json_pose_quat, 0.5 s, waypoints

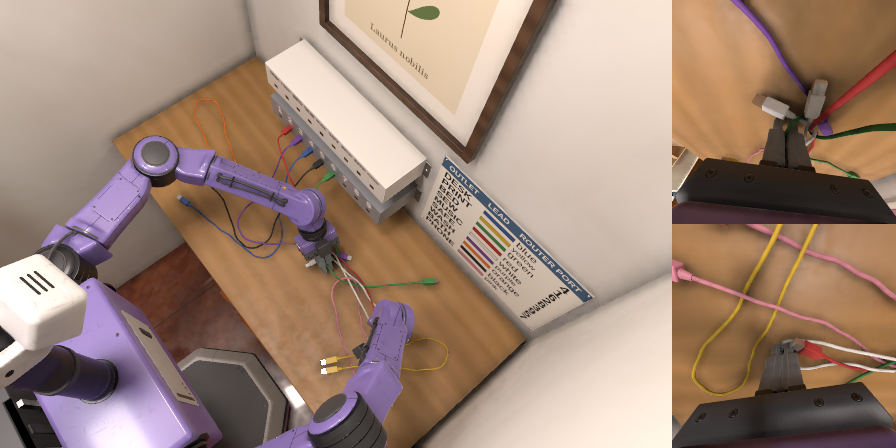R 551 -204 17, 10 2 -99, -18 98 0, 4. L 536 27 26, -6 -42 -91, 99 -13 -1, 7. Base. Camera 290 -302 1220, 26 31 -91, 78 -63 1
{"right": {"position": [0.551, -0.204, 0.017], "rotation": [0.053, -0.092, 0.994, 0.004], "gripper": 0.004}, "left": {"position": [0.536, 0.027, 0.026], "rotation": [0.139, 0.733, 0.645, -0.167], "gripper": 0.007}, "base": [0.000, 0.000, 0.000]}

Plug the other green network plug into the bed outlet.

{"right": {"position": [0.550, -0.204, 0.017], "rotation": [0.054, -0.085, 0.995, 0.003], "gripper": 0.000}, "left": {"position": [0.537, 0.037, 0.056], "rotation": [0.143, 0.722, 0.657, -0.164], "gripper": 0.000}, "base": [0.000, 0.000, -0.001]}
